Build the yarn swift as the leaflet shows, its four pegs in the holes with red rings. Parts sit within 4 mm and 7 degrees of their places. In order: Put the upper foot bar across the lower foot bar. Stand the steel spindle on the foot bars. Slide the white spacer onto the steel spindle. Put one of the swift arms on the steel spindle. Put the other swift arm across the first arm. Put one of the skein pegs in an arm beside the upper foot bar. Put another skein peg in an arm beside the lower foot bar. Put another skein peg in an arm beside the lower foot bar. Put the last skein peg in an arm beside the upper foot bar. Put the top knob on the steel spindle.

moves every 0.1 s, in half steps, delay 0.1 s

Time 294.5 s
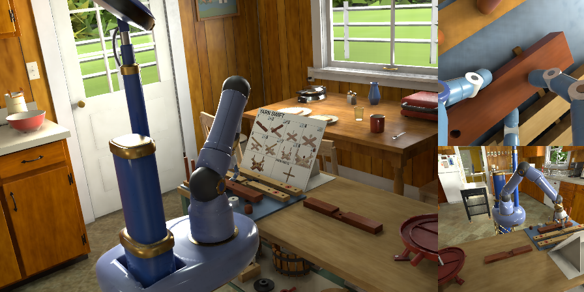C518 R481693713477592532542480588046t500468647i525514646m472517647e503582633

Rt500504498i498499499m504496498
R500502500t500511496i492496496m512492495
Rt500517495i486492493m520488492
Rt500518494i484491492m521487491
Ri488493495m520486491
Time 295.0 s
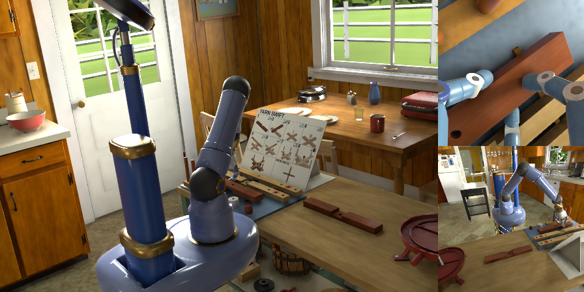C518 R481693713477592532543480588041t500469646i519512644m473517646e503582633

R500500500i494496497m520484490
R500488500t500516494i498499500m519482490
R500476500i499499501
R500460500500500500500i499500501m517481491
R500450500
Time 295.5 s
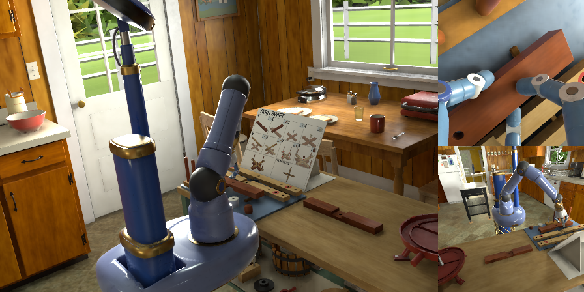C518 R481690713477592532543480588035t500470646i513508642m475518646e503581632

R500456500i499501501m516480491
R500470500
R501484502i500501501m515479490
hold
Ri501502502m516478490
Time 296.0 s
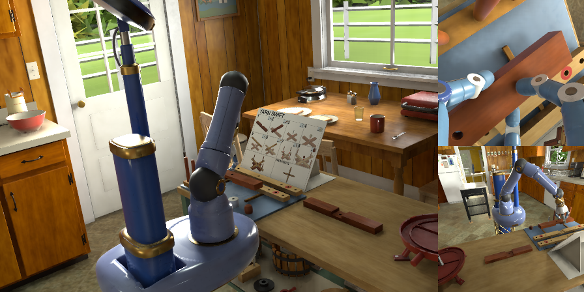C518 R481681713477592532543480588034t500470646i513508642m474517647e501577628

hold
R501496497t499516494i503503503
R508486494500504500500
R518474486501508502500
R541474470501516502500
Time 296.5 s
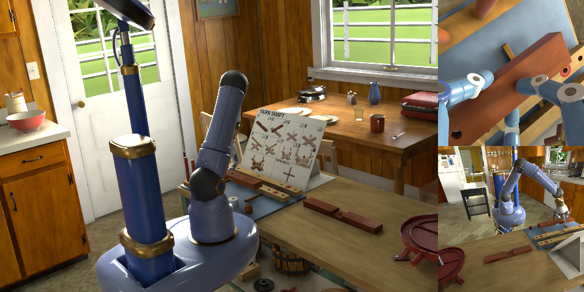C518 R483680713477592533544480587035t500470646i513508643m473517647e501576627

R566484454501526502500
R580494446500532500500t499517494i503502502
R586502441500534500500
R588504440497534499500
R590506439497534499500
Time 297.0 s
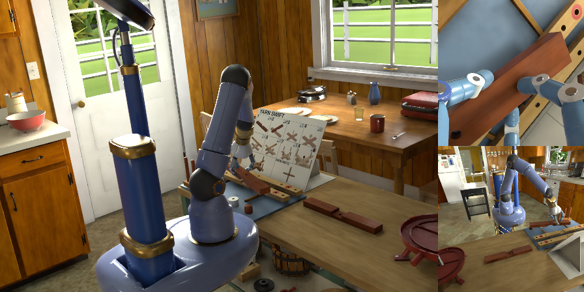C518 R502678700485591539566479573036t500470647i514509643m473516647e503570615

R588506440499534498500
R588506440499536498500
R587504438497536499500
R588506440497534499500
R588506440497534499500
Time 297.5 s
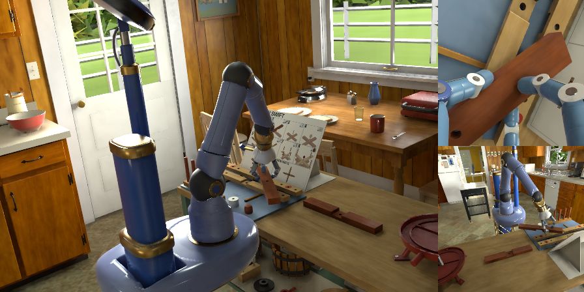C518 R526679684499591541585479548036t500470647i514509644m473516647e505566605

R588506440500536500500
R586506441499536498500
R587506438497534499500
R586506441497534499500
R588506440499536498500
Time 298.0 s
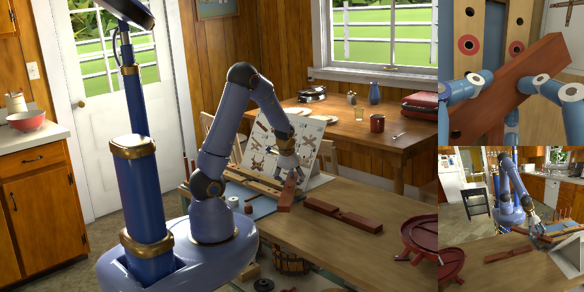C518 R550682668512591539596480518036t500470647i514509644m473516647e508566599

R588504440499536498500
R586504441499534498500
R586506441499534498500
R586506441497536499500
R589506442497536499500
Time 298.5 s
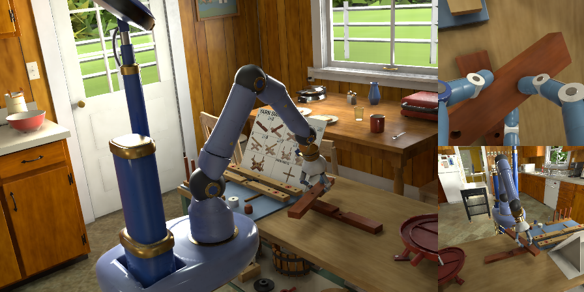C518 R575684653524591534597479486036t500470647i514509644m473516647e514568597

R587506443499534498500
R582508445499532498500
R571514451499530498500
R550520467499520498500
R526522482500510500500
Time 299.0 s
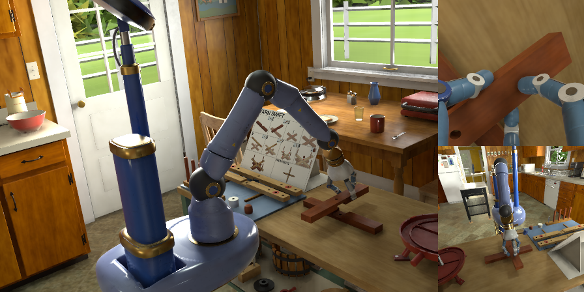C518 R597687639533591525589479459036t500470647i514509644m473516647e521574599

R510514493t499517493i503500501m517480489
R501504497497502499500
hold
R498498501
R500498500501500502500
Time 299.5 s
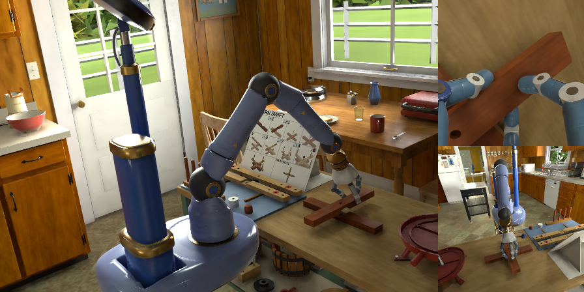C518 R599690637534591523587479456037t500470647i516509644m473516646e524576600

R498502501
R498508501
R498510501
R498510501501498502500
R496510502
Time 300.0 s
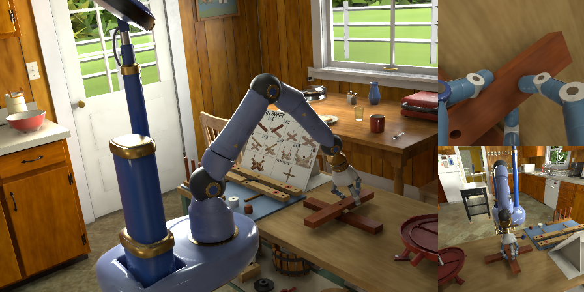C518 R598691637534591524587479456037t500470647i516509644m473516646e525577600

R499510503
R499510503
R498510501
R497510499
R499508498
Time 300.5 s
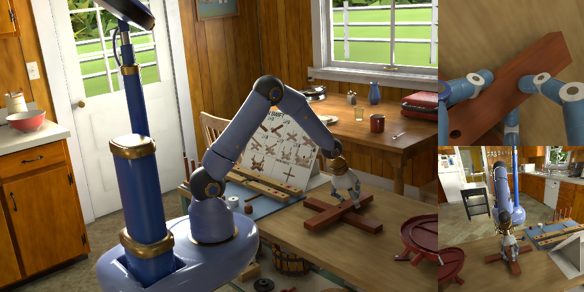C518 R598695638533591525588480457037t500470647i516509644m473516646e527578600

R500508500
R500510500
R500512500
R499510498
hold
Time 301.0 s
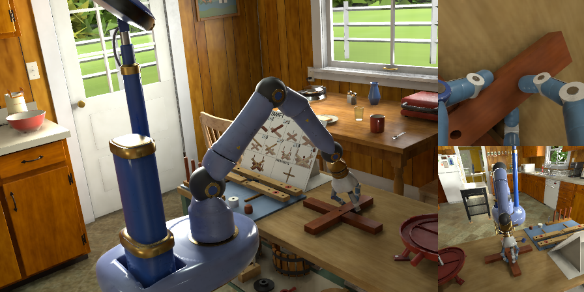C518 R598698638533591525588480457037t500470646i516509644m473516646e528580600

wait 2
R500500500t500509497i500500501m510491496
Rt500501500i499500500m501500500
Rt500499500i501501500m499500500
Rt500498500i502501500m499500500
Rt500498500i503501500m498500500
Rt500498500i503502501m498500500
Rt500494500i511507502m493502500
Ri513507502m495502500
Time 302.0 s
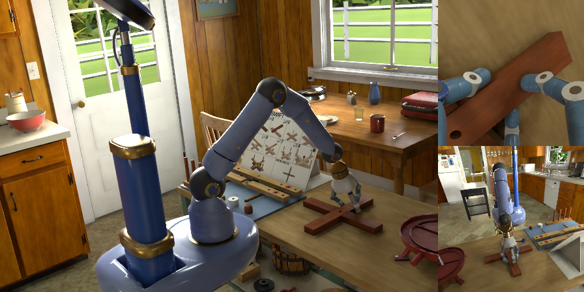C518 R598698638533591525588480457044t500466647i519511644m471518647e529580600

Rt500497500i511506502m497501500
Rt500501500i507504501m500499500
Rt500501500
hold
hold
R500482500t500498500i503502500m499501500
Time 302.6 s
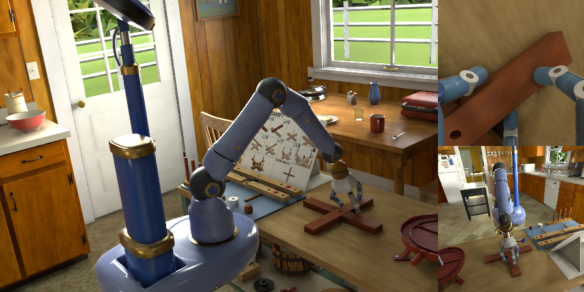C518 R598698638533591525588480457059t500462647i532518646m467519647e529580600

R496464502
R480448508499498503500i502501500
R461440516t500504500i497498500m503498500
R435450527497496506500t500510500i492495500m509495500e443462507
R415470536495494507500t500513500i490494500m511494500
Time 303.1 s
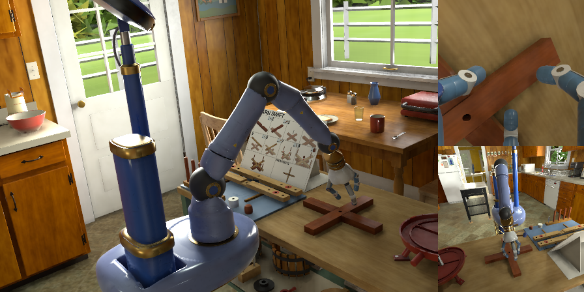C518 R594688639532592525589481458061t500461647i534520646m466519647e521574600

R405484539493492508500t500513500i490494500m511494500
R402486541493492508500t500506500i490494500m505497500
R401486539494494510500t500505500i496498500m505497500
R402486538494494510500i496498500m504498500
R403486540493492508500t500506498i495497498m507496497
